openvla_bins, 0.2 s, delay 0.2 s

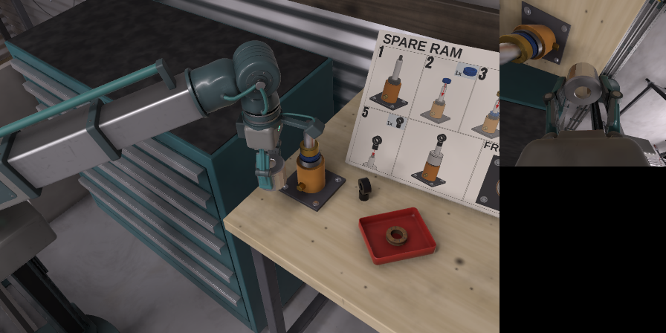R 40 7 878, 13 70 70, -28 70 -65, 55. Base. Camera 1646, -13 -70 -70

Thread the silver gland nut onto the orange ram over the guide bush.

143 99 123 126 118 117 122 128 128 128
